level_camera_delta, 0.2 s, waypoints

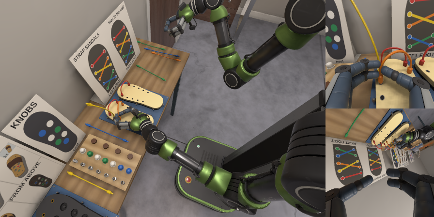R 32 507 683, -73 46 -51, 41 -30 -86, 26, tips 0 -22 129, 12 21 131, -12 21 131. L -188 700 354, -92 17 34, 37 17 91, 1, tips 0 11 130, 12 -7 131, -12 -7 131. Base. Camera 1586, 3 87 49, 100 -3 0

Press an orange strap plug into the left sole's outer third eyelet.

R500500500500500500501t500500500i500500500m500500500 L501501500500500500499t500492495i500507496m500506497
